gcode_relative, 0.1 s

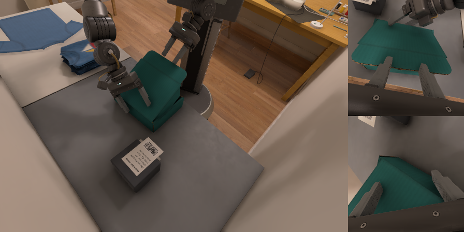R 680 -65 77, 23 60 -76, 30 -79 -54, 91. L 481 -15 190, 67 -29 -68, -39 -92 1, 50. Base. Camera 1035 168 625, -56 -13 -82, -36 93 10

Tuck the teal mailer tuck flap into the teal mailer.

T2 G91 G1 X-6.5 Y-3.2 Z-0.5 A-0.4 B-1.3 C0.6 S49.9
